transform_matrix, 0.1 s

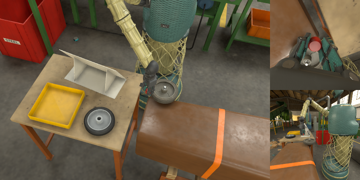R 657 -20 123, -1 0 -100, -74 -67 1, 35. Base. Camera 1569 55 1400, -57 -10 -82, -22 98 3
matrix: 0.669 -0.743 -0.009 0.657 -0.743 -0.669 -0.001 -0.020 -0.005 0.007 -1.000 0.123; gripper: 0.035
base: 0.000 0.000 0.000

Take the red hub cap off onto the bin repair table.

matrix: 0.595 -0.804 -0.003 0.692 -0.804 -0.595 -0.006 -0.059 0.003 0.007 -1.000 0.122; gripper: 0.000
